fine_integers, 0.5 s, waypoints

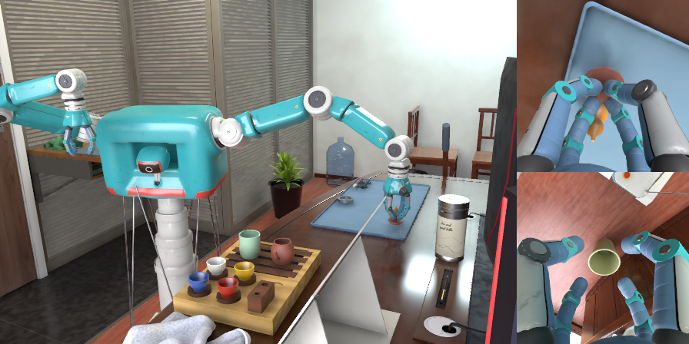R 310 -137 280, -1 0 -100, 24 97 0, 51, tips 0 -32 123, 32 0 123, 0 32 123, -32 0 123. L 153 821 54, -1 0 -100, 79 -62 0, 7, tips 0 10 123, 10 0 123, 0 -10 123, -10 0 123. Base. Camera 1515 712 564, -94 -22 -26, -22 97 -3
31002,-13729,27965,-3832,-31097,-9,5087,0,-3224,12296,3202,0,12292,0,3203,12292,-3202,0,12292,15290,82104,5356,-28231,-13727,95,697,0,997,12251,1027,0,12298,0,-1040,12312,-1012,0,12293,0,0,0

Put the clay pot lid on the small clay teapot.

31012,-13746,27963,-3830,-31095,-15,5115,0,-3209,12353,3235,0,12299,0,3235,12299,-3235,0,12299,21864,76382,9714,-28238,-13723,87,0,0,-225,11494,-973,0,11081,0,943,11115,970,0,11097,-2,0,-1
